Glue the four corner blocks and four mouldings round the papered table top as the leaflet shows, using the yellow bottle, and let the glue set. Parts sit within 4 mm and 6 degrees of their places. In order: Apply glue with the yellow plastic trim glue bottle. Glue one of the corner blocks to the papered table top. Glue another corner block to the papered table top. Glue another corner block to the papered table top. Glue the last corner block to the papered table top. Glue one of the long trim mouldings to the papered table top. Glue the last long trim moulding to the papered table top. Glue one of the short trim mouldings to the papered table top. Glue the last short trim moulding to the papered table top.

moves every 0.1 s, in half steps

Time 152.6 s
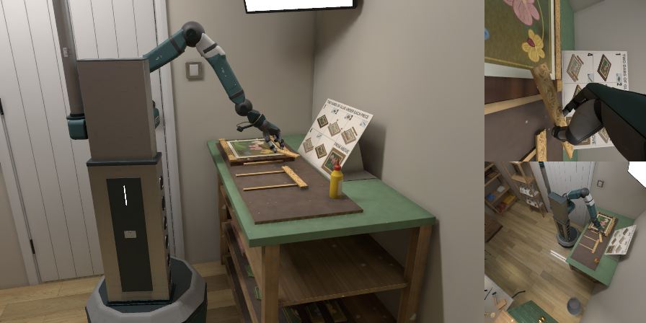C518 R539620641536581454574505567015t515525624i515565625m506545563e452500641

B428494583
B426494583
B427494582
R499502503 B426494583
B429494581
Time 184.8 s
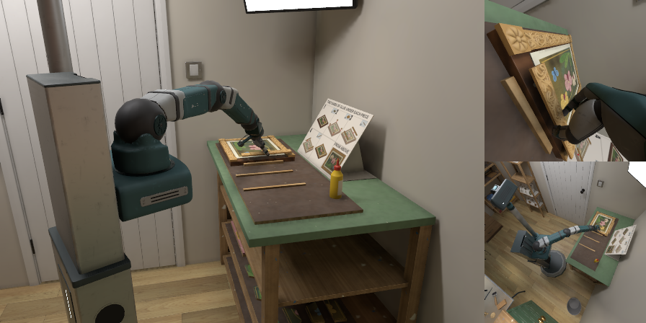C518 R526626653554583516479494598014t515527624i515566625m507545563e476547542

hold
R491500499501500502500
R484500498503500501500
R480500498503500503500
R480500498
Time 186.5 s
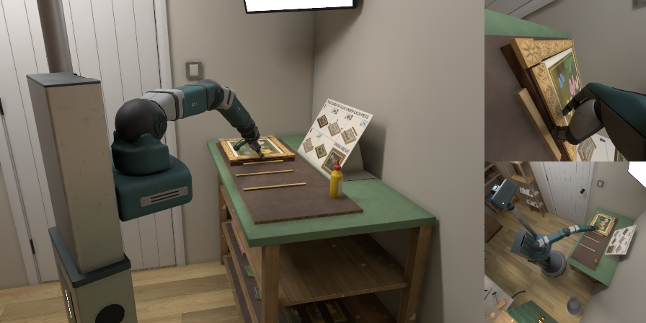C518 R521630652552584518480492598017t516525624i515568625m507545563e474546543

Rt499493500i500508500m500499503
Rt499493500m500500506
Rt500495500m500498507
Rt500498500m500499507
Rm500500505
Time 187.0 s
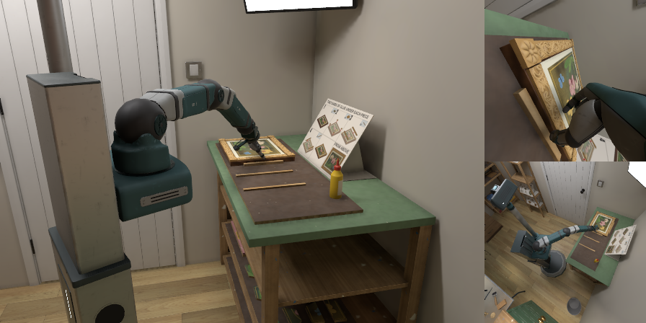C518 R521630652552584518480492598026t515518624i515575625m507543571e474545543

Rm500501504
R499488498
R498466494
R492446480
R481438454
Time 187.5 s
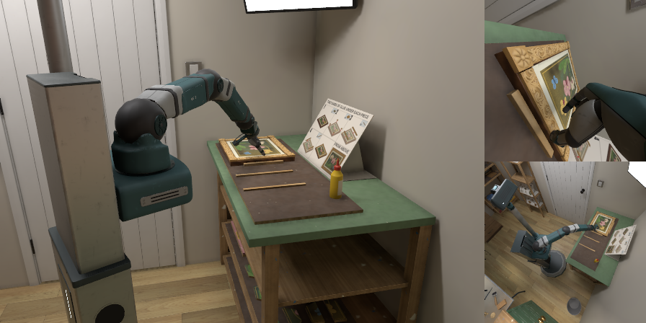C518 R520623650552583518479492598027t515518624i515575625m507544574e474538542

R472440432
R465444419
R464448413
R464448411498500501500
R465448410
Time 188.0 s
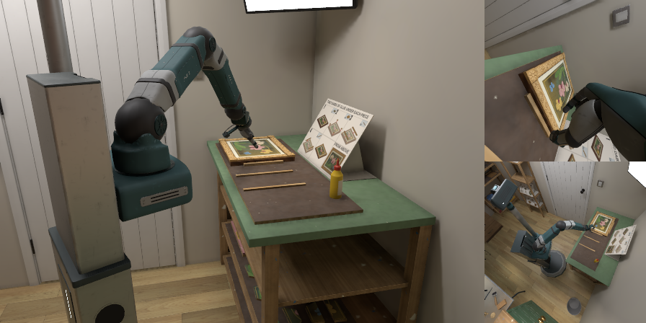C518 R511609629552583519479491597027t515518624i515576625m507544574e470508533

R464448411
R466450412
R468452416
R473460429
R481470447
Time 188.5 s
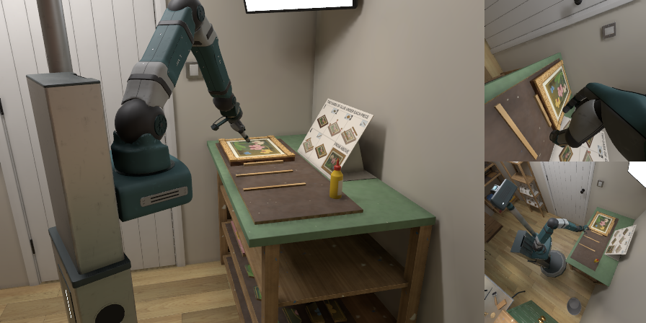C518 R503597609552583519479491597027t515518624i515576625m507544574e464488519

R489482468
R497492486
hold
hold
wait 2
Rt500488500i500512500
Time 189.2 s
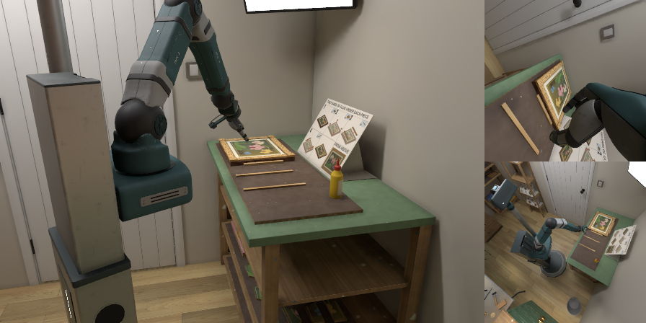C518 R502595606552584518479492597027t515518624i515576625m507544574e463485515

Rt500476500i500524500
Rt501474499i501526499
Rt501480498i501518498
Ri501509498
Rt500495499
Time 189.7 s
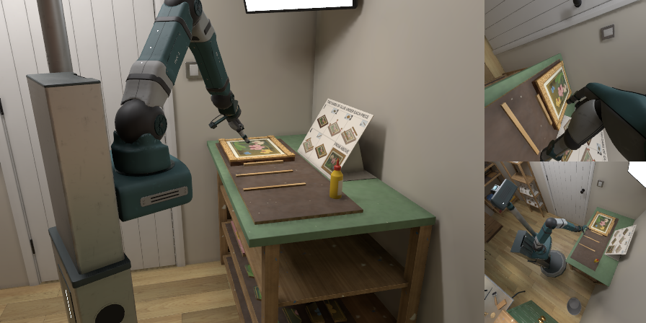C518 R502595606552584518479492597068t515491624i515603624m507544574e463485515

hold
hold
hold
hold
hold
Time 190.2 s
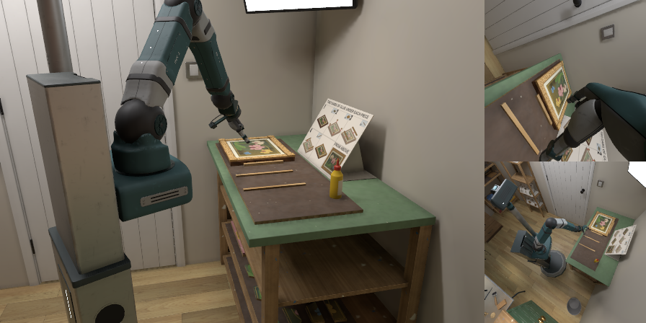C518 R502595606552584518479492597072t515488623i515606624m507544574e463485515

hold
hold
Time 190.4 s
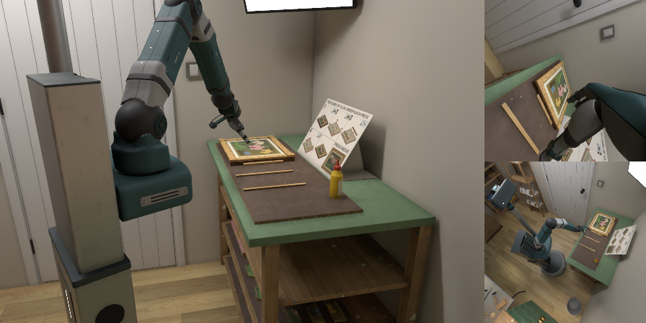C518 R502595606552584518479492597072t515488623i515606624m507544574e463485515

hold
hold
hold
hold
hold
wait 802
done
